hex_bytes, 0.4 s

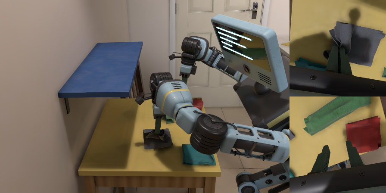R 165 572 1271, -15 99 0, 29 4 96, 37. L 24 630 984, -10 99 -8, -2 8 100, 3. Base. Camera 715, -2 44 90, 100 5 0

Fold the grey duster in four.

800800800800800800AA97F69C09077E97DD7FFF81800800800
